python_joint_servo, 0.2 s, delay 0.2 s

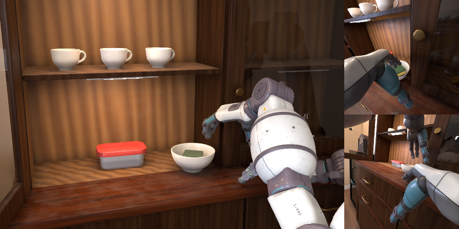R joints 5 18 -41 133 -39 -61 71, 493 17 927, 55 29 -79, 83 -28 47, 119, tips 21 -14 152, 30 130 154, 6 130 154. L joints 48 25 -44 125 21 -80 68, 620 -69 1064, 13 -47 -87, -99 0 -15, 119, tips 21 13 152, 30 -128 154, 6 -130 155. Torso joints 540. Camera 295 1029 1418, 42 -87 -24, -90 -44 1
right.servo_j([0.086, 0.314, -0.721, 2.314, -0.688, -1.071, 1.237])
right.gripper.move(0.119)
right.move_thumb(0.021, -0.014, 0.152)
right.move_index(0.030, 0.130, 0.154)
right.move_middle(0.006, 0.130, 0.154)
left.servo_j([0.839, 0.434, -0.775, 2.177, 0.365, -1.396, 1.178])
left.gripper.move(0.119)
left.move_thumb(0.021, 0.013, 0.152)
left.move_index(0.030, -0.128, 0.154)
left.move_middle(0.006, -0.130, 0.155)
torso.move(0.540)

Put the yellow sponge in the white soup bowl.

right.servo_j([0.086, 0.314, -0.721, 2.313, -0.688, -1.071, 1.237])
right.move_middle(0.006, 0.130, 0.155)
left.servo_j([0.811, 0.442, -0.783, 2.264, 0.348, -1.459, 1.199])
left.move_thumb(0.021, 0.014, 0.152)
left.move_index(0.030, -0.130, 0.154)
